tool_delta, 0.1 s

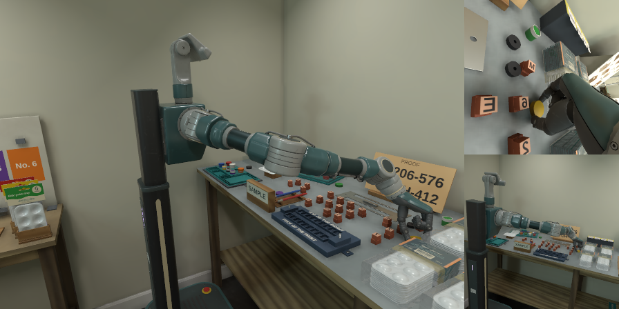R 526 473 761, -5 95 -32, 99 0 -15, 16, tips 15 25 125, 15 69 125, 7 43 71, -10 40 63, -21 39 57. Base. Camera 488, -1 25 97, 100 4 0

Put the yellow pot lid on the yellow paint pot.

R495496474500500499485t501505499i500495499m500500498r500501499l500500499 B500500500
